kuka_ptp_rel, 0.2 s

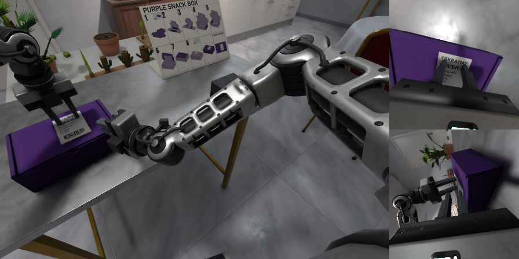R joints 87 15 -120 106 -22 -52 -152, 486 112 115, 72 67 -18, -13 -12 -98, 14. L joints 102 29 -117 66 -77 73 -122, 581 228 94, 9 4 -99, 41 -91 0, 36. Torso joints 363. Base. Camera 117 -23 436, 66 -20 -73, -28 -96 0

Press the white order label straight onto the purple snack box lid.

R: PTP_REL {A1 1.37, A2 4.46, A3 -0.71, A4 3.01, A5 -1.55, A6 1.41, A7 0.61}
L: PTP_REL {A1 2.01, A2 2.02, A3 -0.11, A4 5.72, A5 -0.69, A6 0.32, A7 3.45}
